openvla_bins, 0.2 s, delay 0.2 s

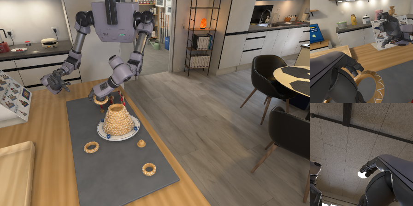R -515 -117 1038, 73 36 -57, -10 -78 -62, 93, tips 15 -7 124, 25 101 126, 5 101 126, -11 40 66, -27 38 59. L -302 -33 1014, -26 53 81, 90 -17 40, 79, tips 15 1 125, 25 -96 127, 5 -89 126, -12 -43 56, -28 -41 51. Base. Camera 1583, 1 -85 -53

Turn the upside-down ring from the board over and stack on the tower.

128 128 128 128 128 128 246 128 128 128 128 128 128 128 128 128 128 128 128 128 128 128 152 136 132 97 144 121 171 128 128 128 128 128 128 128 128 128 128 128 128 128 128 128 128 128 128
